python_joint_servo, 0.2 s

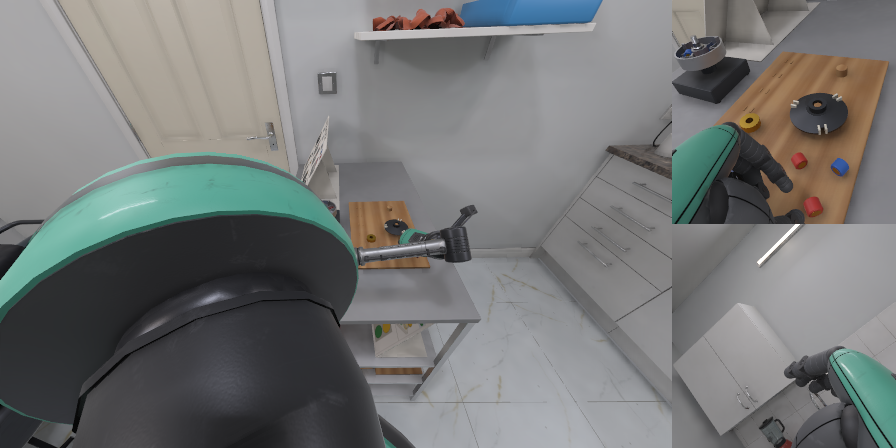R joints 49 12 7 128 13 -70 74, 510 -246 642, 82 57 4, 51 -76 40, 96, tips 15 -12 123, 21 106 124, 4 106 125, -13 107 122, -28 104 102. L joints 17 38 -24 102 -4 -107 133, 469 389 62, 41 14 -90, 31 -95 0, 7, tips 15 -31 124, 16 -63 126, 6 -44 74, -10 -41 66, -21 -39 60. Torso joints 352. Base. Head 63 40. Camera 53 76 569, 33 69 -65, 89 -45 -3
right.servo_j([0.862, 0.217, 0.122, 2.233, 0.229, -1.225, 1.297])
right.gripper.move(0.096)
right.move_thumb(0.015, -0.012, 0.123)
right.move_index(0.021, 0.106, 0.124)
right.move_middle(0.004, 0.106, 0.125)
right.move_ring(-0.013, 0.107, 0.122)
right.move_little(-0.028, 0.104, 0.102)
left.servo_j([0.299, 0.656, -0.423, 1.782, -0.068, -1.870, 2.321])
left.gripper.move(0.007)
left.move_thumb(0.015, -0.031, 0.124)
left.move_index(0.016, -0.063, 0.126)
left.move_middle(0.006, -0.044, 0.074)
left.move_ring(-0.010, -0.041, 0.066)
left.move_little(-0.021, -0.039, 0.060)
torso.move(0.352)
base.move(0.000, 0.000, 0.000)
head.move(1.103, 0.690)

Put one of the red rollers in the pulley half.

left.servo_j([0.301, 0.652, -0.425, 1.771, -0.069, -1.863, 2.321])
left.gripper.move(0.010)
left.move_thumb(0.015, -0.028, 0.125)
left.move_index(0.015, -0.065, 0.125)
left.move_ring(-0.010, -0.041, 0.067)
